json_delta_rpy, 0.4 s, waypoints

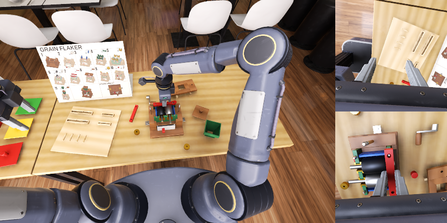R 476 -39 132, 0 1 -100, 100 0 0, 15. L 342 420 297, 0 0 -100, 100 5 0, 60. Base. Camera 41 -6 734, 53 -6 -84, -11 -99 0

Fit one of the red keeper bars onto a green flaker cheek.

{"right": {"position": {"x": 0.8, "y": -0.8, "z": 3.8}, "rotation": {"roll": 0.0, "pitch": 0.1, "yaw": 0.0}, "grip": 0.23}, "left": {"position": {"x": 25.6, "y": -45.2, "z": -40.9}, "rotation": {"roll": -0.1, "pitch": 0.1, "yaw": 10.8}, "grip": 0.29}}
